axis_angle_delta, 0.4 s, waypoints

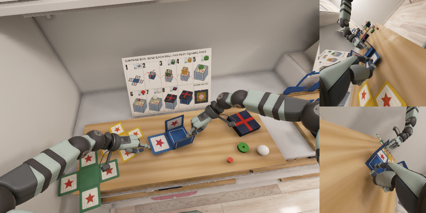R 520 -50 24, -2 11 -99, -22 97 11, 0, tips 28 65 80, 24 95 101, 5 33 53, -8 31 49. L 451 228 59, 3 -13 -99, -23 96 -13, 0, tips 28 -65 79, 24 -93 102, 4 -34 53, -9 -32 50. Base. Camera 165 133 715, 61 -4 -79, -12 -99 -5

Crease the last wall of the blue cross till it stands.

right position: 0.0 0.0 -0.4; rotation: -0.98 -0.19 -0.10 1.0; thumb: 0.0 0.0 0.0; index: -0.1 -1.1 0.2; middle: 0.0 0.0 0.1; ring: 0.0 0.0 0.1
left position: 0.1 0.0 0.0; rotation: 0.85 0.03 0.53 0.1; thumb: 0.0 0.0 0.0; index: 0.0 0.1 0.0; middle: 0.0 0.0 0.0; ring: 0.0 0.1 0.1
base: 0.0 0.0 0.0
